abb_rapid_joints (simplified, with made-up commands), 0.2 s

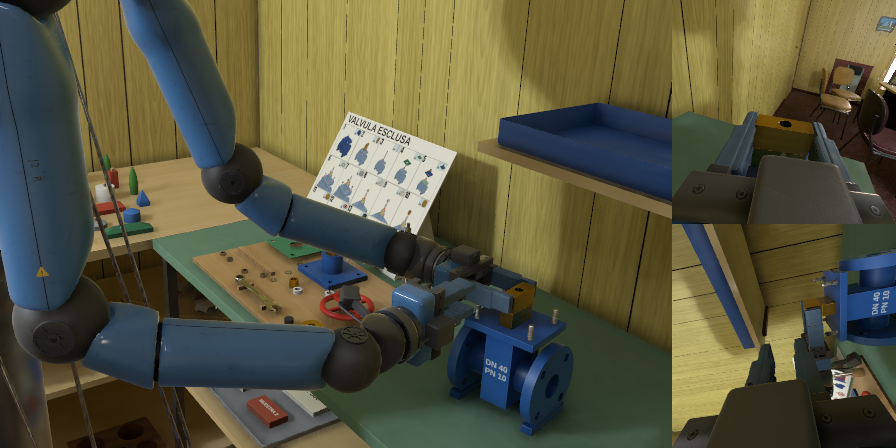R joints -9 -6 89 99 -38 -11, 539 -2 1026, 68 73 0, 0 0 -100, 25. L joints 8 13 56 106 -54 -116, 644 119 972, 73 -68 0, -68 -73 0, 58. Torso joints 800. Base. Camera 373 -938 1497, 0 93 -37, 100 1 2
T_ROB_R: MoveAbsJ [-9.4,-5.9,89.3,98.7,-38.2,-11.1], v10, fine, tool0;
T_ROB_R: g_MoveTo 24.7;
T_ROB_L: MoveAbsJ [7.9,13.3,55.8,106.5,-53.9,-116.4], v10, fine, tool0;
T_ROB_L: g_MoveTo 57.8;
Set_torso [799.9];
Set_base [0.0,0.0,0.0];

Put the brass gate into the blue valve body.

T_ROB_R: MoveAbsJ [-9.4,-6.0,89.4,98.7,-38.3,-11.2], v10, fine, tool0;
T_ROB_L: MoveAbsJ [7.7,13.2,56.3,106.3,-53.7,-116.1], v20, fine, tool0;
T_ROB_L: g_MoveTo 56.8;
